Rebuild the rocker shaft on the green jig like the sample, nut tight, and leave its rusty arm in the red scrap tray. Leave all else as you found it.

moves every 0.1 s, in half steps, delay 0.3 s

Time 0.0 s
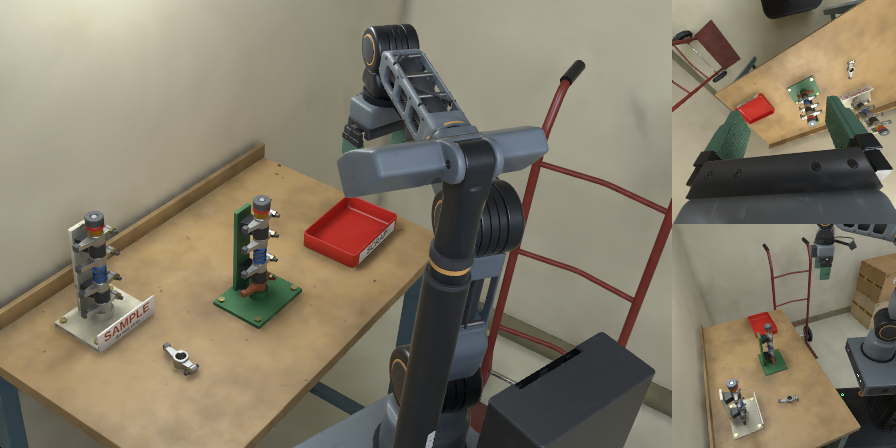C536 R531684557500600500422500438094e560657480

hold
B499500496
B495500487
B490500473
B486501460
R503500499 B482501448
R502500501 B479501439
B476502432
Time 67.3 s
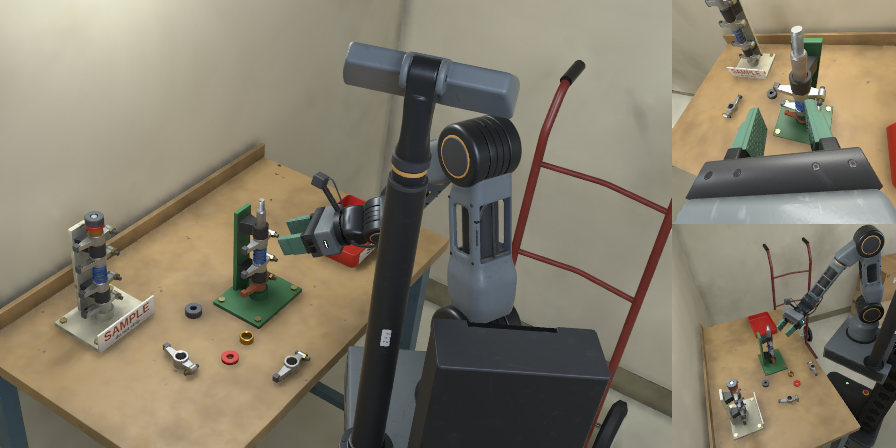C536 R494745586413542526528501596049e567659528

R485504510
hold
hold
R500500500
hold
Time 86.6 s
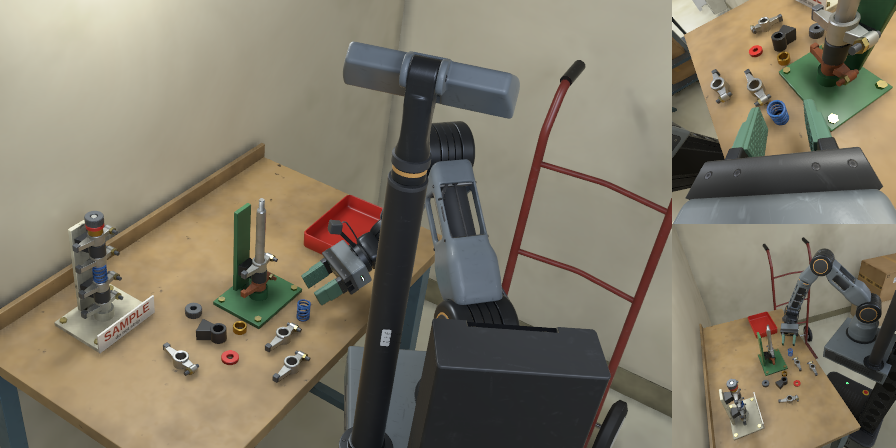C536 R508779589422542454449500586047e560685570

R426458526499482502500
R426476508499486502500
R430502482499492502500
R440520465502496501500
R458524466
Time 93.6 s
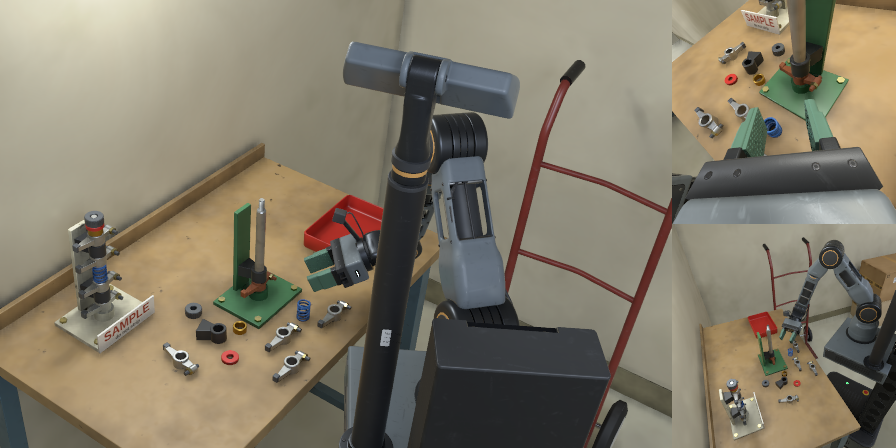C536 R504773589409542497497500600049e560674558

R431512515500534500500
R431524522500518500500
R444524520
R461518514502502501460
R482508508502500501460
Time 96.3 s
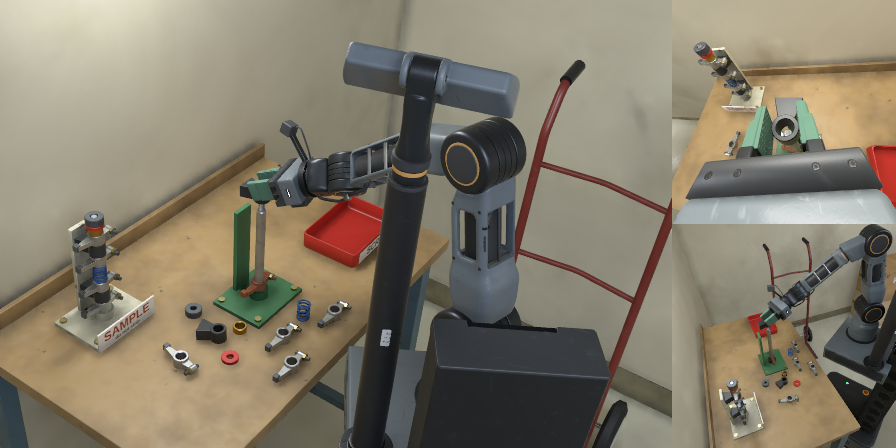C536 R480723594416542534537500593031e569658522

R564564521499488502500
R561582519500486500500
R556594519500486500500
R553598517500486500500
R549598515500488500500
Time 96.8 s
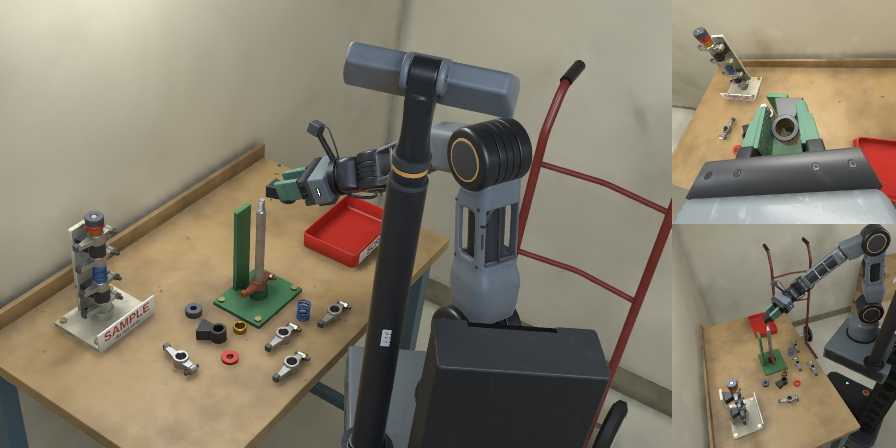C536 R496735600413542524526500596031e569659528

R548598512500486500500
R548598510500486500500
R547600511500486500500
R543600509500488500500
R540600507500488500500
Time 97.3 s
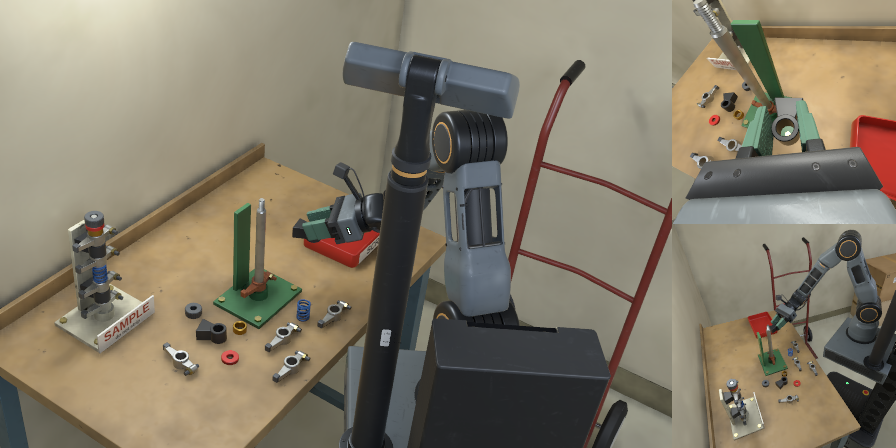C536 R510762604410542513514500599031e566668551

R529592506500492500500
R517582503500494500500
R506554501
R503532499499500497517
R502514501
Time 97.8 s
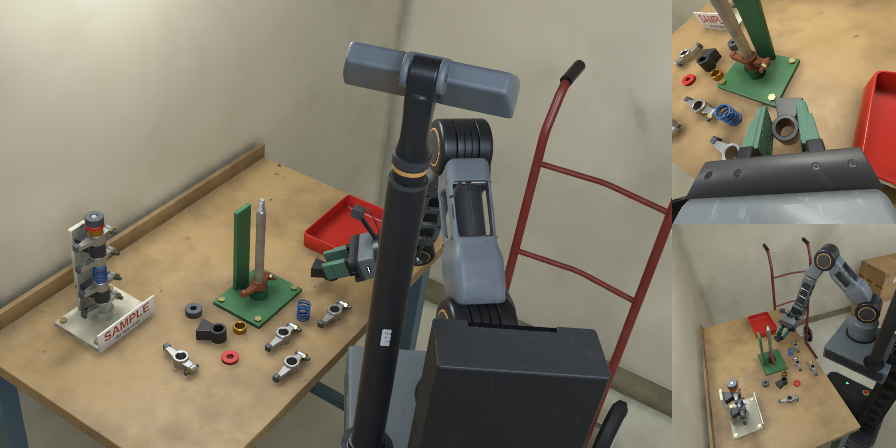C536 R517785605409542505505500600031e568685572

R500504500500500500500
hold
hold
hold
hold
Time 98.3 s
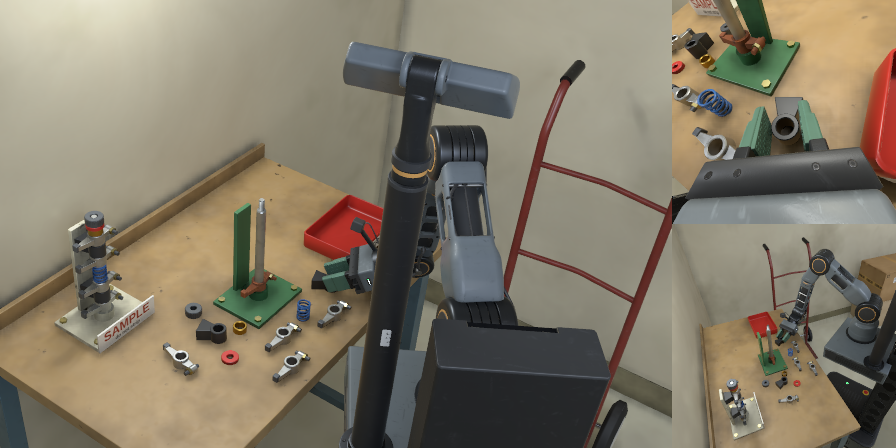C536 R518790605409542504505500600044e568689575

hold
R522488499
R541476497
R537468496500492500500
R515466495500484500500
R486466496500478500500
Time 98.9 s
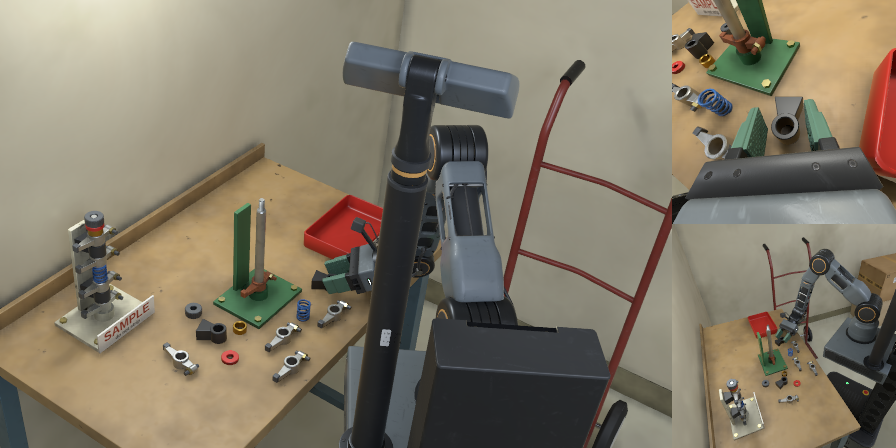C536 R520788605409542505505500600048e571686573

R464466495500470500500
R445472495500466500500
R436478495500462500500
R432486493500462500500
R432492493500462500500
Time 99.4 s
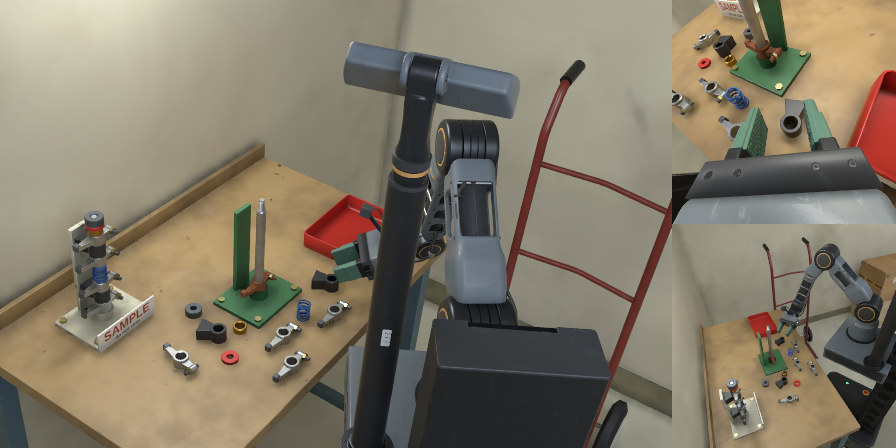C536 R519779604410542487486500599048e568683570

R432496490500462500500
R434502487500462500500
R433506484499464502500
R433510479499466502500
R433520468500476500500
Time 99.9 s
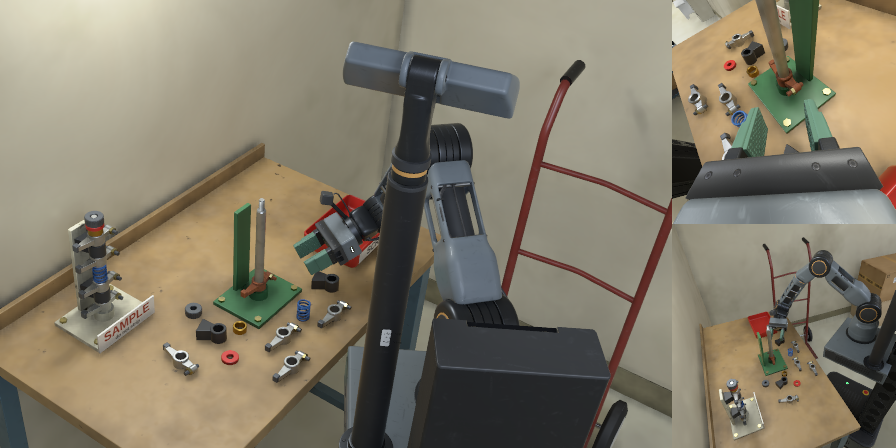C536 R500776602421543457452500588048e556690573

R437528458500486500500
R451524462
R470518473
R488510486
hold
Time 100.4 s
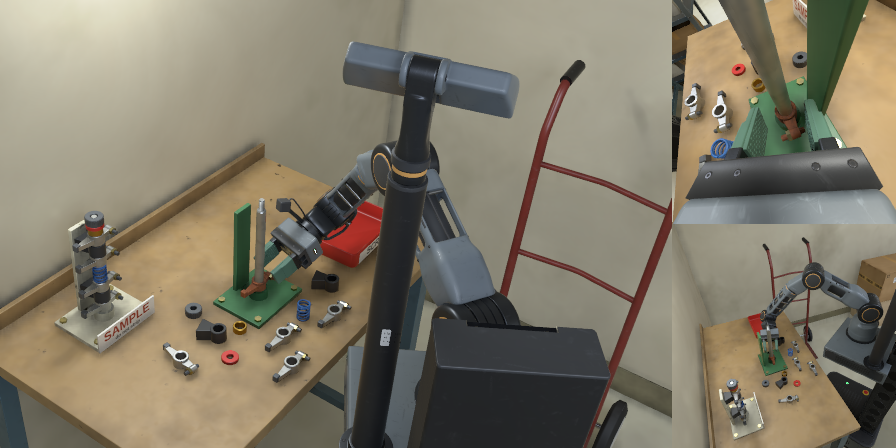C536 R482782592433542439433500574048e544698573

hold
R499500502500500500460
R500500500500500500460
R500500500500500500460
hold
R500498500500500500460
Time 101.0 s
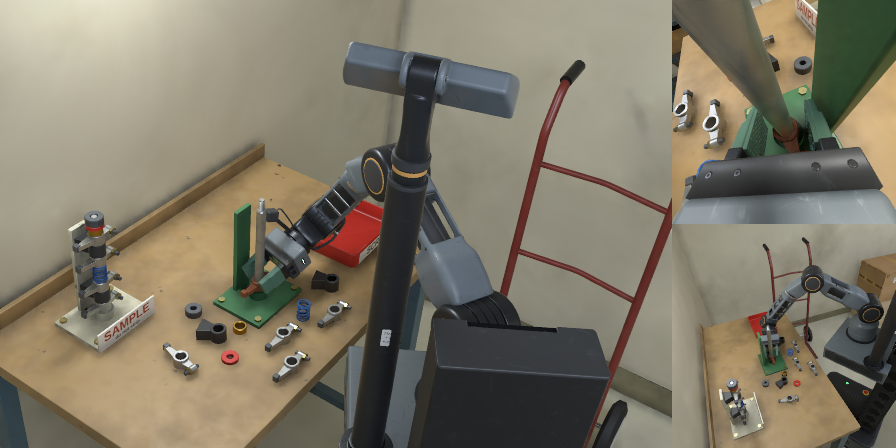C536 R480783591433542439433500574048e542699572

R500500500500500500467
hold
hold
hold
hold
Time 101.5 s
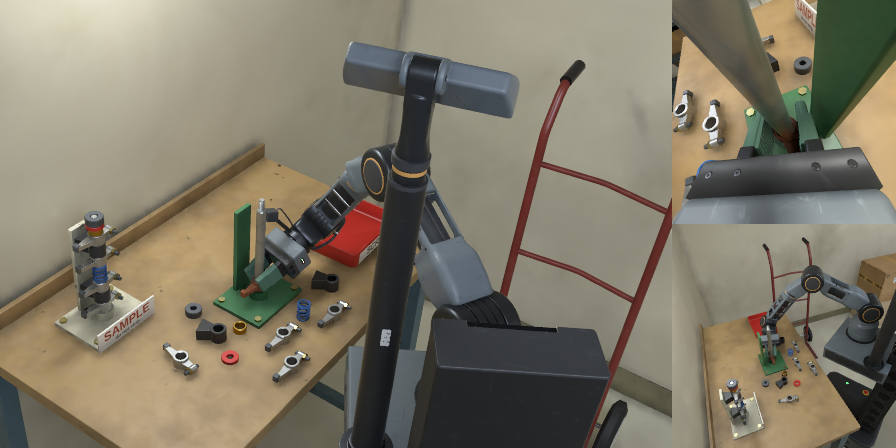C536 R480783591433542439433500575029e542699572

R500474500
R500446500
R500416500
R500400500
R500388500
R500384500
R500384500
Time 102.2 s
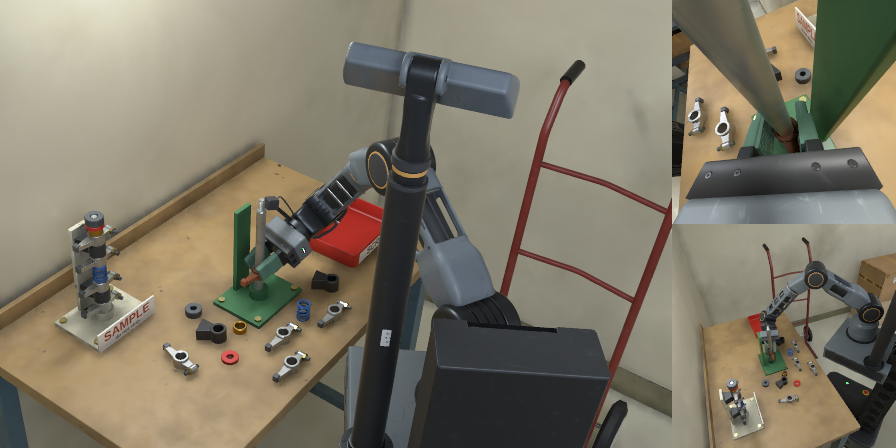C536 R480770591432542440433500575029e546689567

R501386498
R501390498
R500392500
R503410506
R511434513501500498500
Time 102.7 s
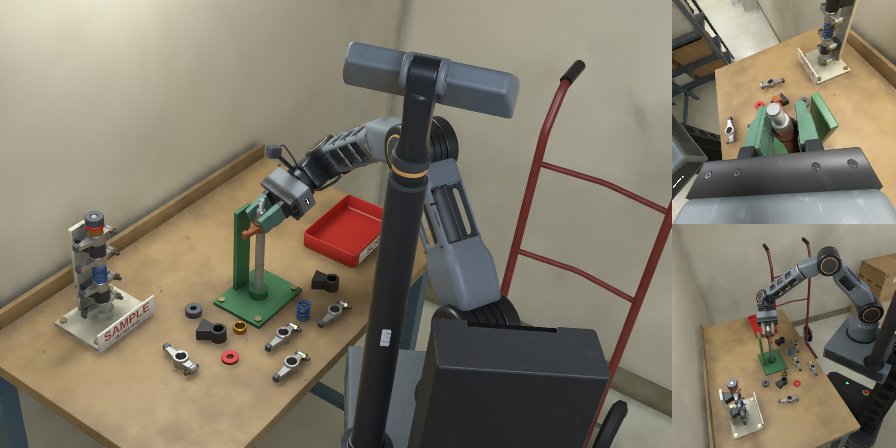C536 R480736590433542440433500575029e552675556

R527466537504500498500
R545496557505500496500
R557526573504500493500
R562546576507500492500
R562560576508500491500
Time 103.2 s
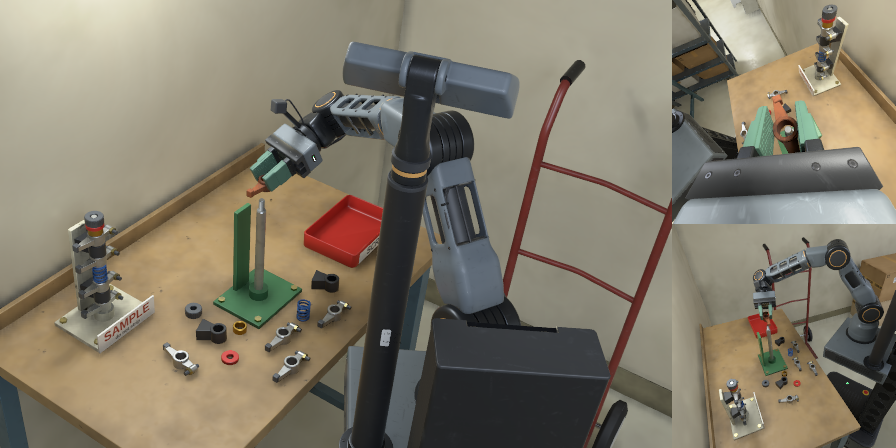C536 R484722596433545440433500575029e556674555

R560566572508500491500
R558572571508500491500
R559576569508500491500
R558578567510500492500
R555580565509500493500
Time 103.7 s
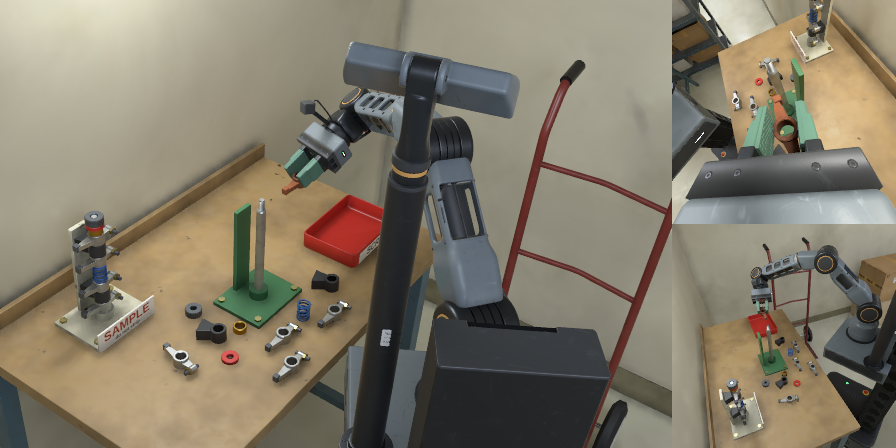C536 R502738618438554444433501575029e559685569

R553582564508500491500
R552584561508500491500
R548582556509500493500
R542578550507502492500
R530566536506502494500
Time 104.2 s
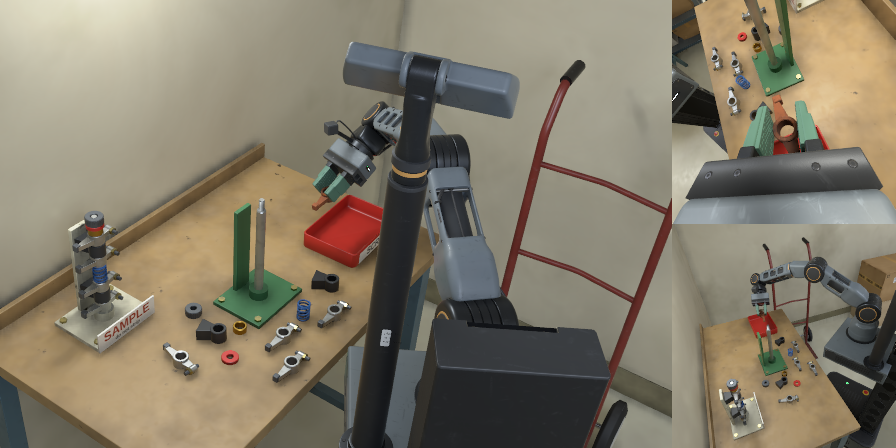C536 R515757633442562447433501574029e563702582

R515550518504500498500
R505528508
hold
hold
hold
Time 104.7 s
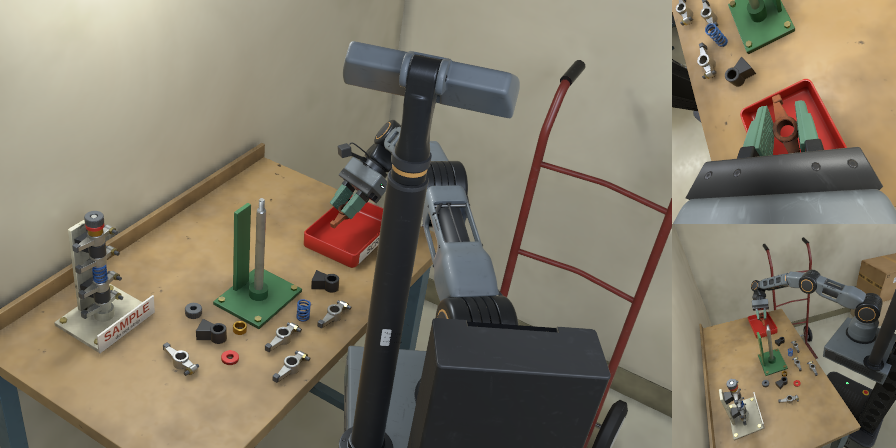C536 R524774643444566450433500575029e565717588

hold
R500522500
R500544500
R500554500
R500552500
R502540501
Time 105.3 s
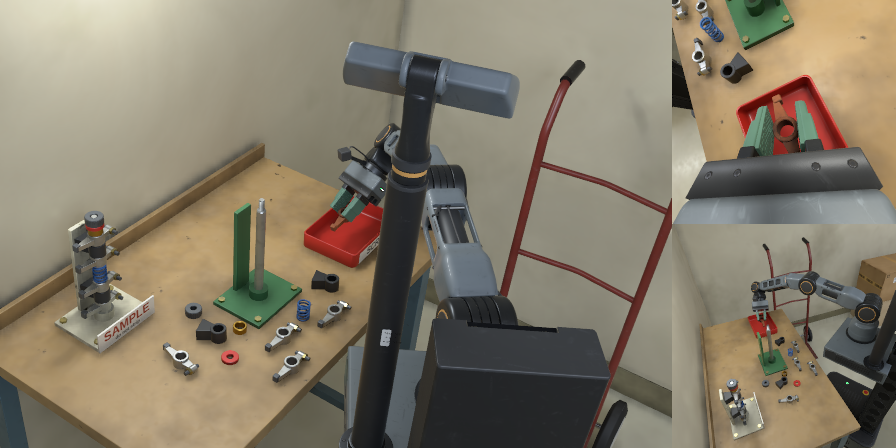C536 R524778643445567450433500575029e565720588

R502524501500500500513
R500510500
hold
hold
hold
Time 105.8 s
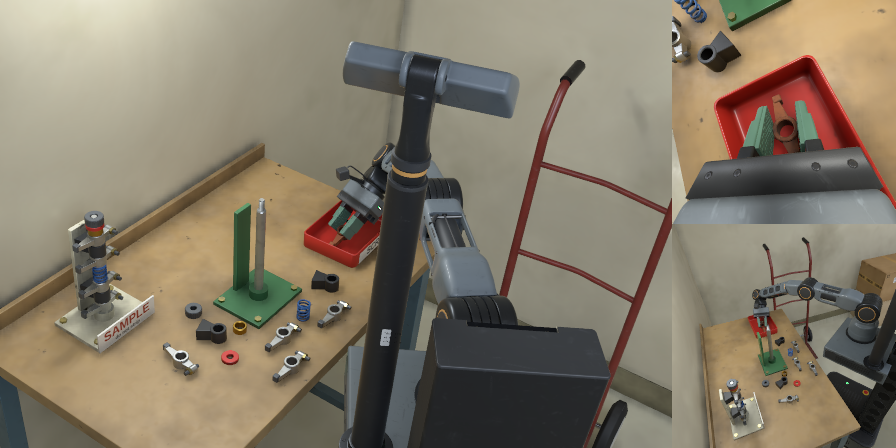C536 R524788643444566450433500575029e565727589

hold
hold
hold
R500472500
R501446498
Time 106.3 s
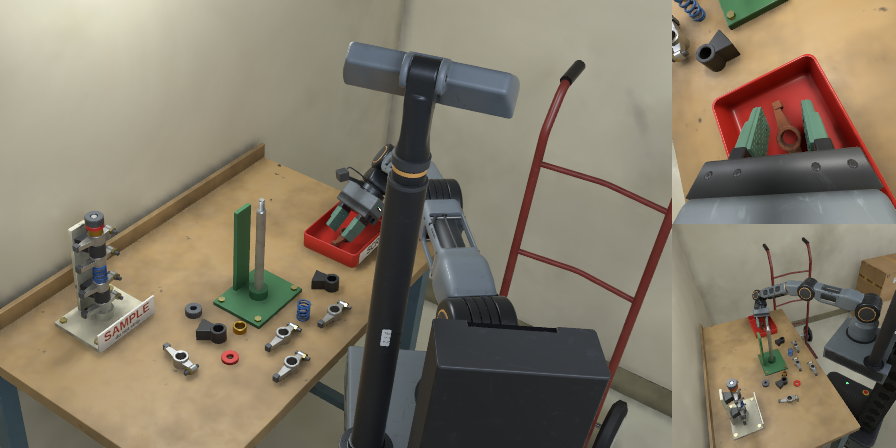C536 R524788643444566450433500575042e565727589

R503436490500492500500
R505440475498480499504
R509446449497460501500
R514450425496440502500
R518456411495428501500
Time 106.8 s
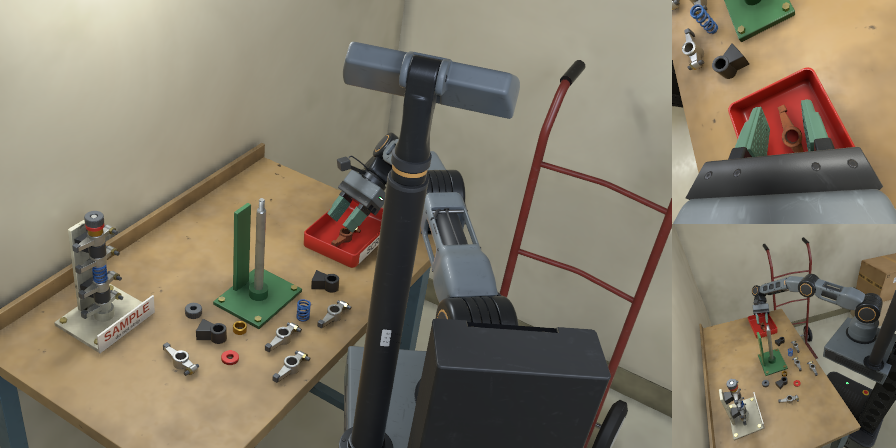C536 R524776641448567446429501570042e564718588

R519460409493424500500
R519460409493422500500
R518458411495422501500
R517458412495424501500
R513458415494424499500
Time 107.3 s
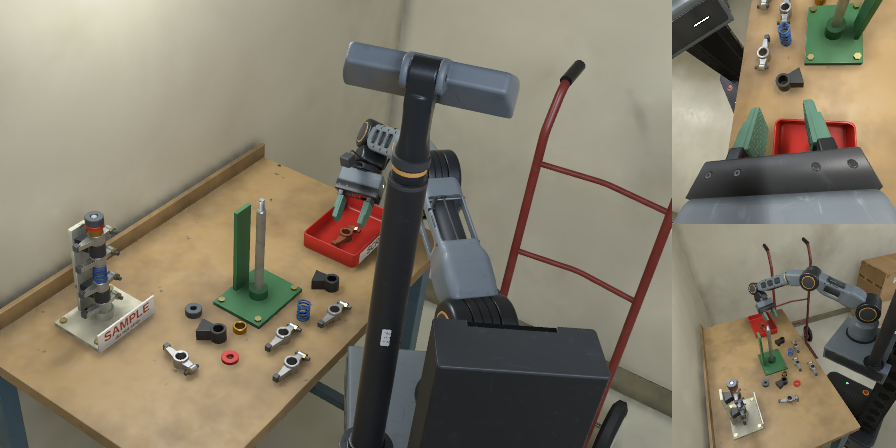C536 R529764619489563423401501515046e557703581

R509458417494422499500
R504460419494422499500
R497460422495422497500
R488460426496424495500
R476462430496424495500
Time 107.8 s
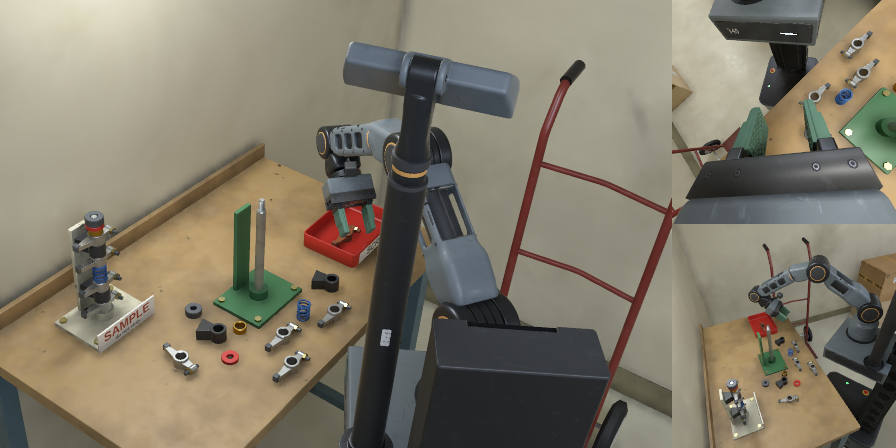C536 R532755598537561430411500454046e548684564

R465462433496424495500
R452468444498424496500
R441474451498424496500
R431484459499426495500
R422492463499426495500
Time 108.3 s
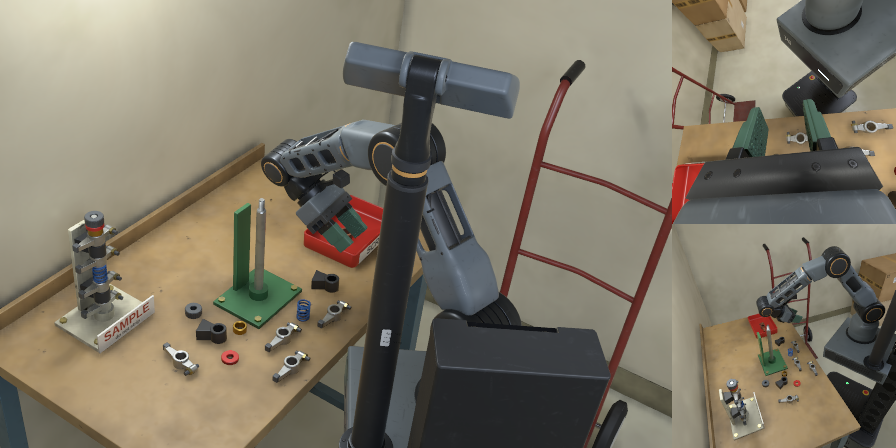C536 R526744579577557470463501407046e541673543

R420506467500426496500
R419518468500426496500
R420528470502426497500
R418536470502426497500
R418540470504426498500
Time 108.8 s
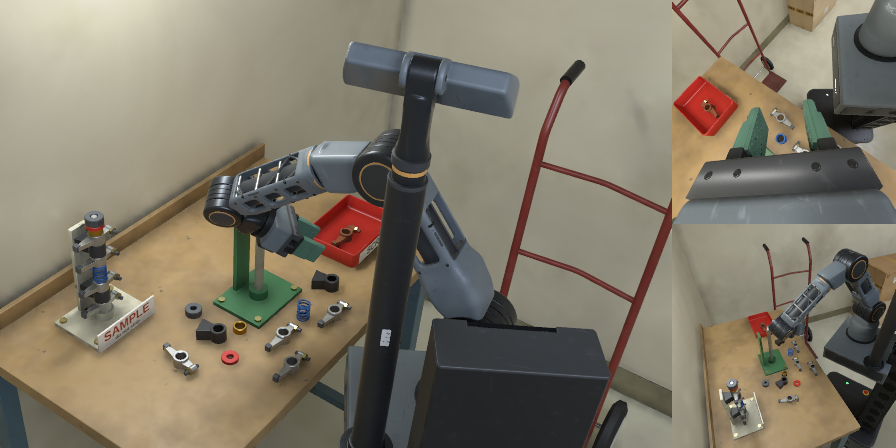C536 R506742569580553528532500405046e533673528

R419546471504426498500
R419550471504424498500
R419552471504424500500
R419554471503424502500
R419556468503424502500
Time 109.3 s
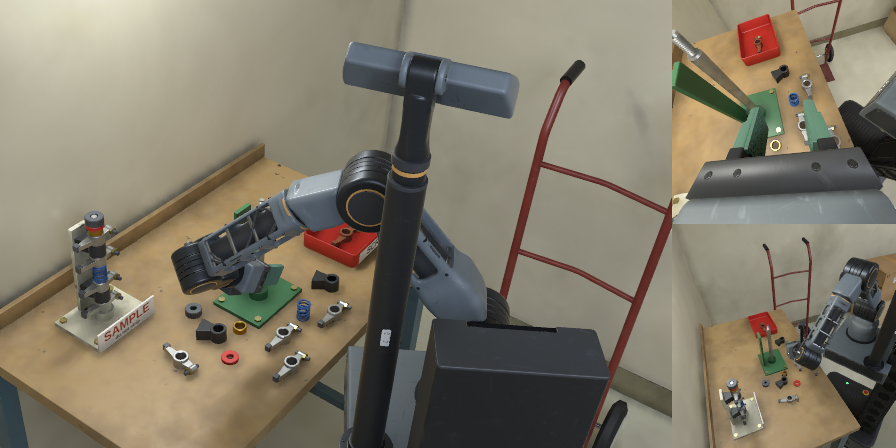C536 R481754559540548578589500454046e527676516

R420556467504426500500
R420558467504426500500
R423560466504426500500
R429558467502430501500
R451552476500452500500
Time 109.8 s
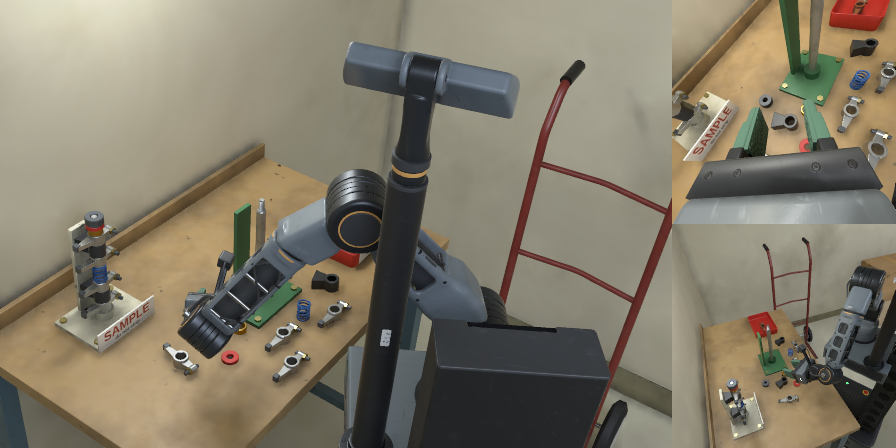C536 R459769550480544588598500522046e522680509

R477542489499474502500
R492524498499490502500
hold
hold
hold
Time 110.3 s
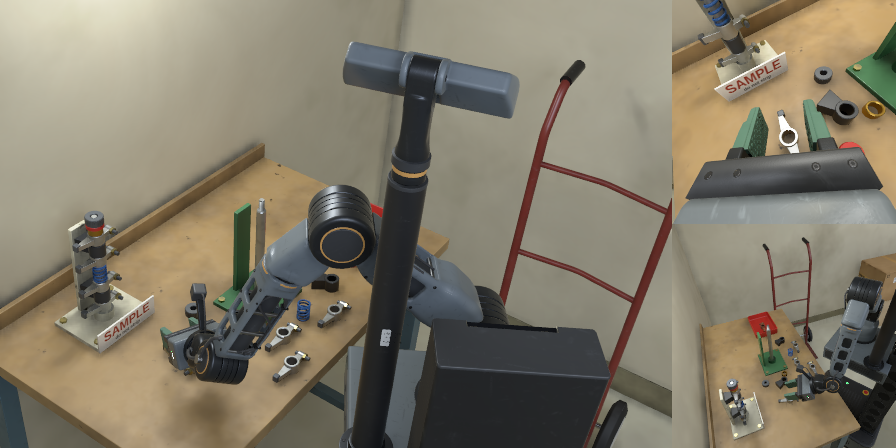C536 R448780545449542575583500556046e517686509

hold
hold
R501500503
hold
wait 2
R500522500
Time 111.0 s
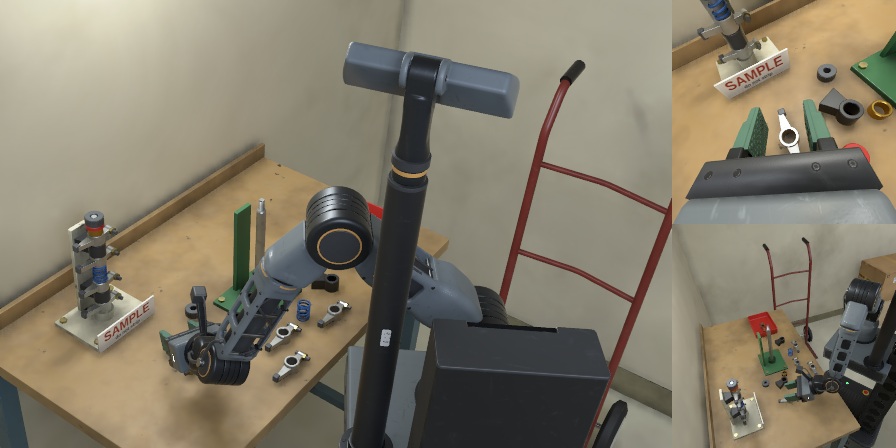C536 R448780545449542575583500556046e517686510

R500546500
R500550500
R500536500500502500500
R500520500
hold
hold
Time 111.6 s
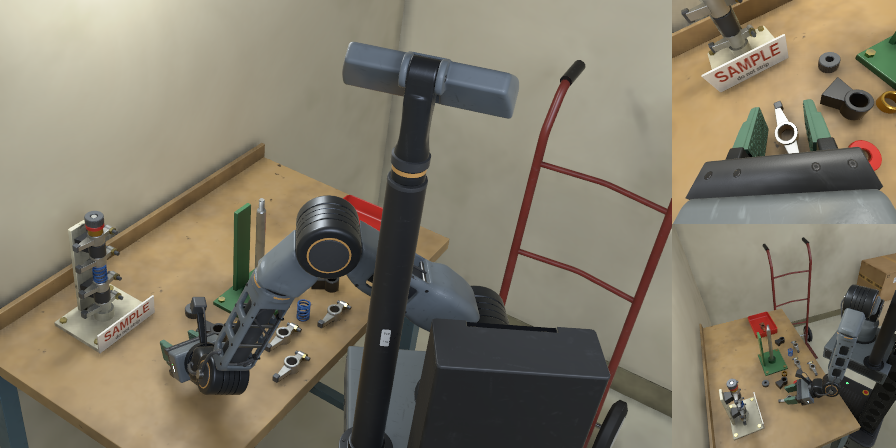C536 R448789545449542575583500556046e512692509

R500498500500500500460
R500498500500500500460
R500500500500500500460
hold
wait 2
R500498500500500500463
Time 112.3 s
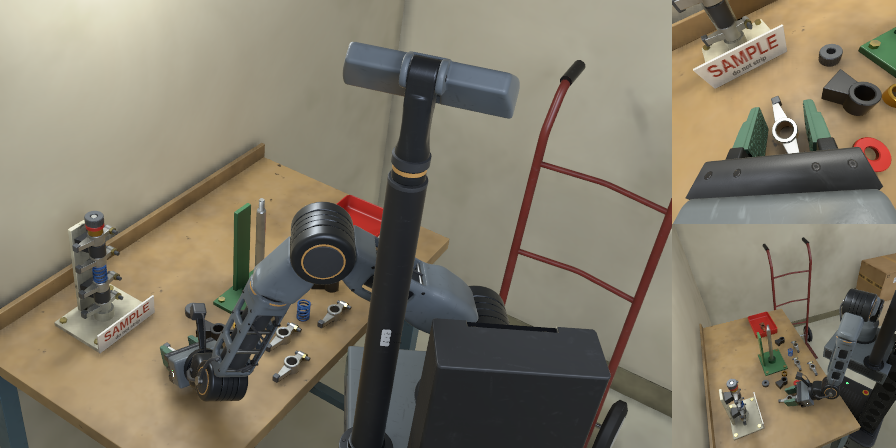C536 R448790545450542575583500555046e511693509

hold
hold
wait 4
R504474500500502500500
R512448503500510500500
R535430507502532501500
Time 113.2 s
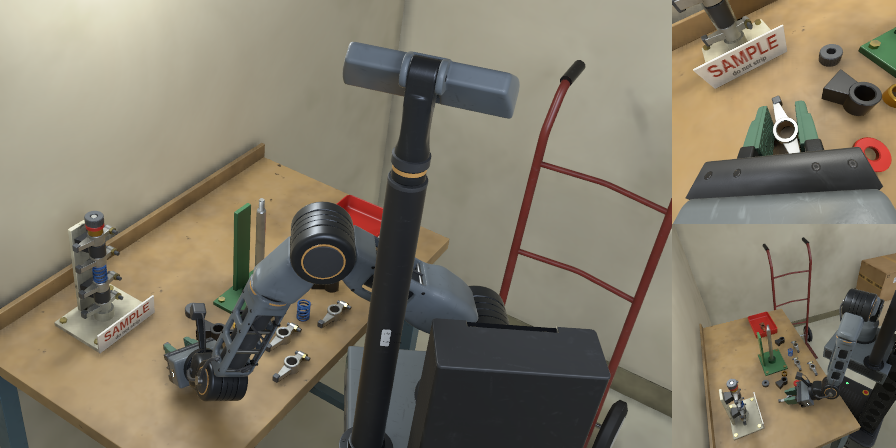C536 R448790545450543575583500555029e511693509

R559430509502554501500
R576436505500568500500
R587444498500574500500
R595454489500576500500
R597460481501574498500
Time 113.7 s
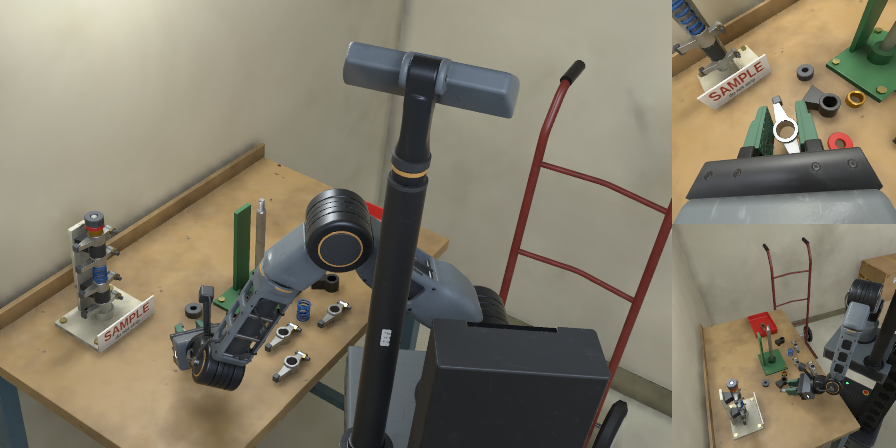C536 R457776546472542586595500531029e519683507

R600466475501576498500
R602470469500576500500
R601474467500576500500
R601476462501576498500
R599480458501576498500
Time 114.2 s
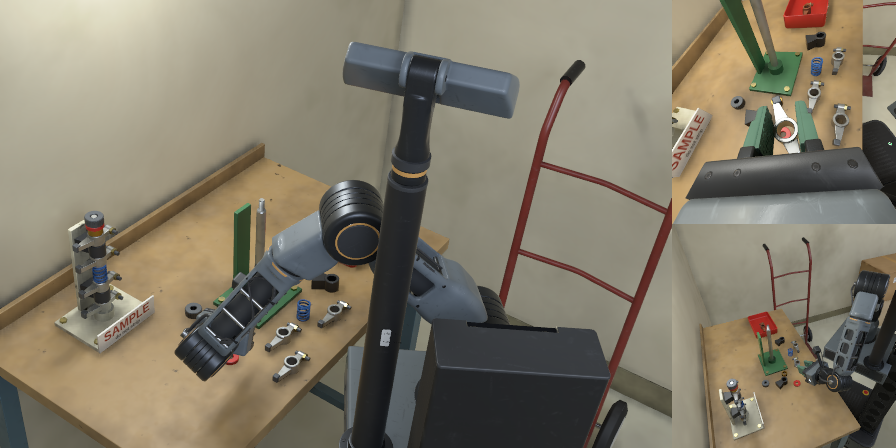C536 R483764542533543584593500464029e523679507

R598482456501576498500
R597480457501576498500
R595478461500574500500
R588474468500574500500
R578470481501572498500
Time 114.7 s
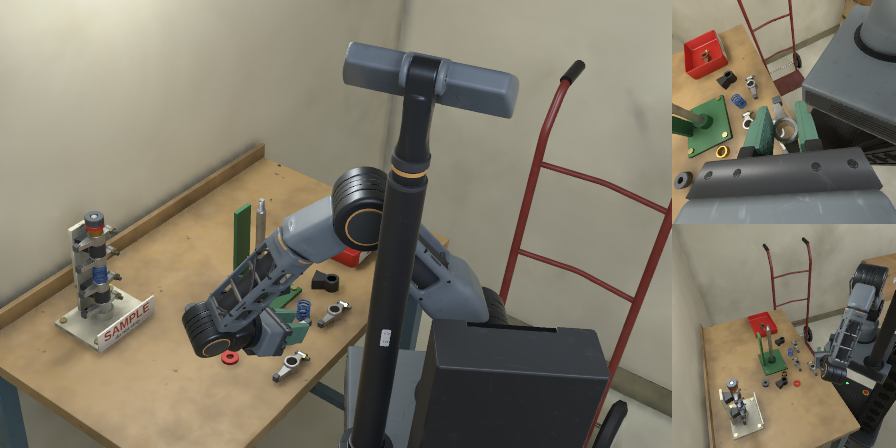C536 R509759531579542545549500413029e528674512

R555464502501568498500
R530462524500564500500
R504458544498566499500
R483458557499570497500
R464460562501572498500
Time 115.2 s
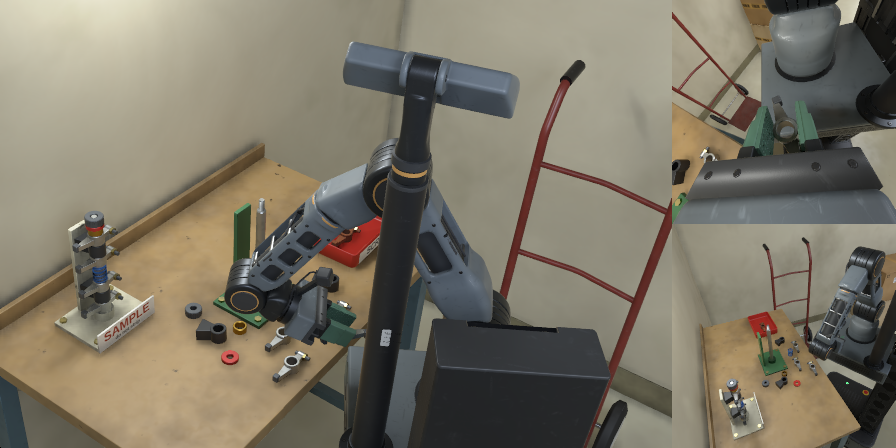C536 R528751527590543488487500401029e541667522

R454464566501572498500
R448468565500572500500
R443470566500572500500
R440470567500572500500
R437472567500572500500
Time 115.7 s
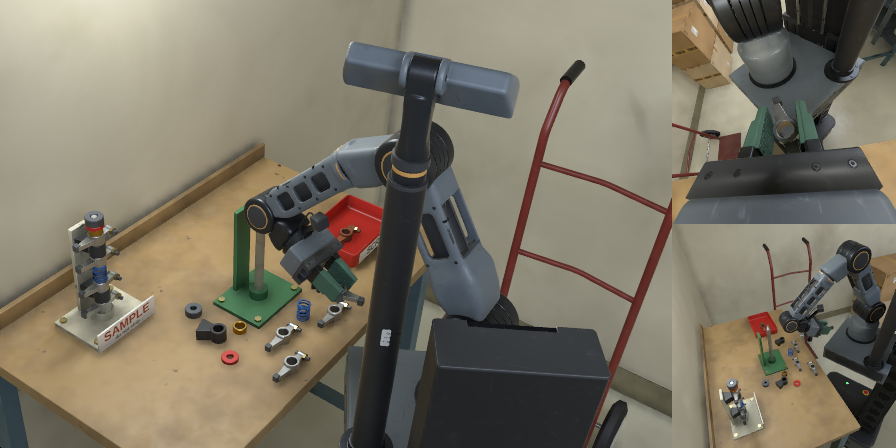C536 R519739545559542431424500435029e545669538

R436472569500574500500
R433472570500574500500
R432474572500574500500
R430474575500576500500
R432474576500574500500
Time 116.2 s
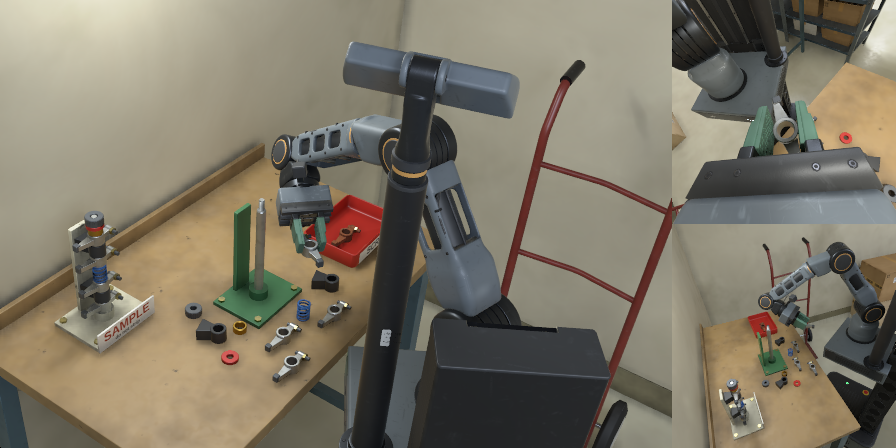C536 R504732562509542410400500490029e548673549

R432474576501574498500
R437478572501568498500
R446484564502560501500
R464500541502542501500
R480514523500524500500
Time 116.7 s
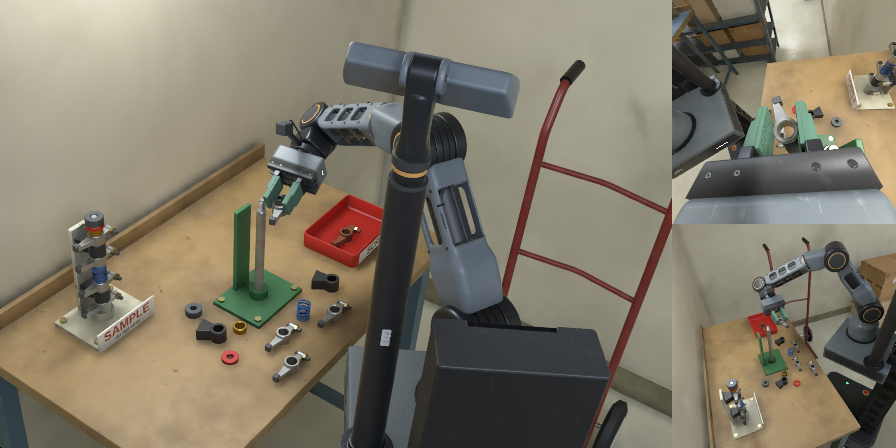C536 R485724584447542427419501559029e553673553

R490514508500510500500
hold
hold
hold
hold
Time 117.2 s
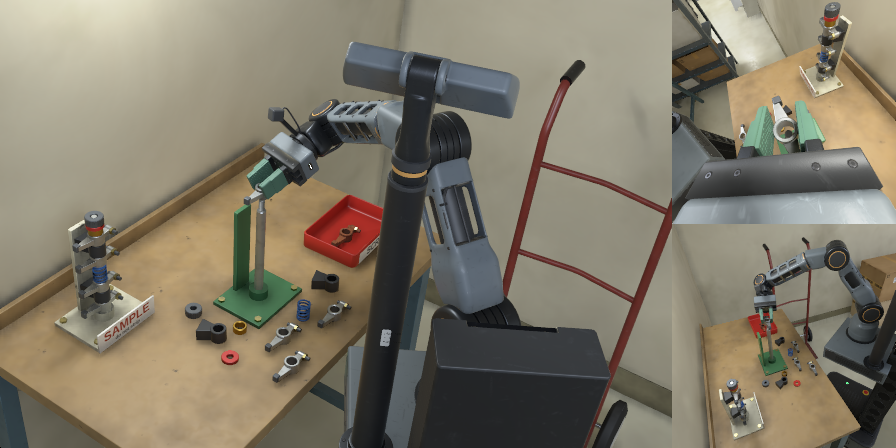C536 R480726591432542440434500575029e554673553

hold
R499500497
hold
hold
hold
R500520500
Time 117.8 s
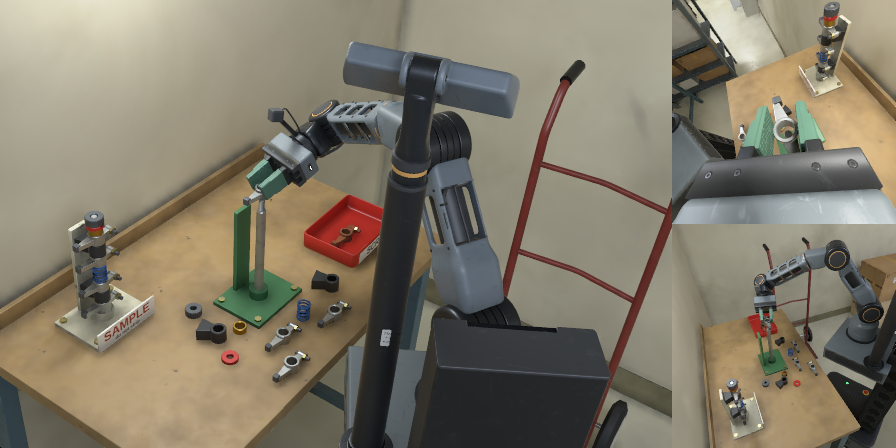C536 R480726590432542440434500575029e554673553

R501538498
R500542500
R500538500
R500546500
R500558500
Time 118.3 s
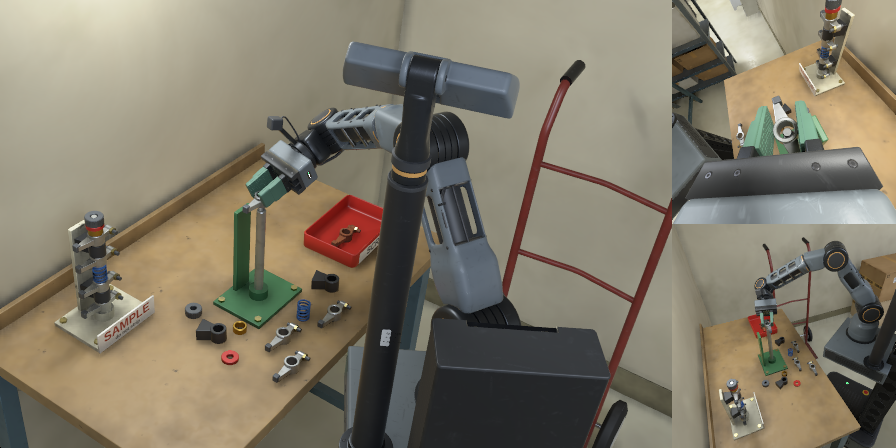C536 R480732590432542440434500575029e553674555

R500576500
R500592500
R500602500
R500602500
R500598500
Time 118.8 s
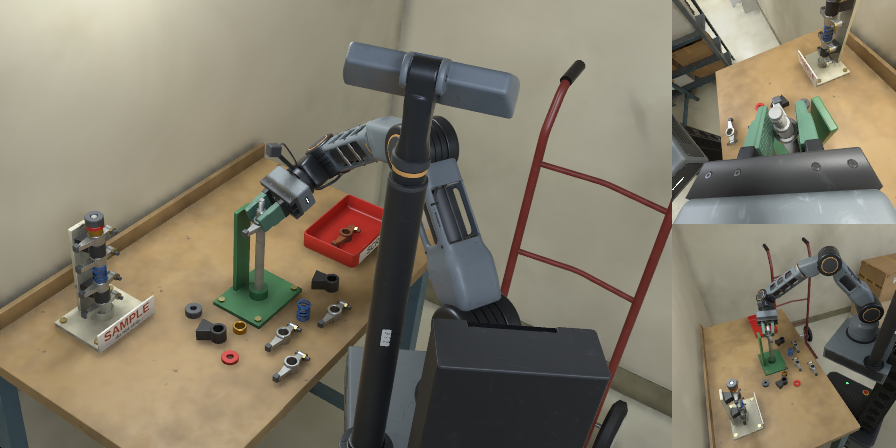C536 R480750590432542439433500575029e549680561

R500598500
R500586500
R500568500
R500544500
R500526500
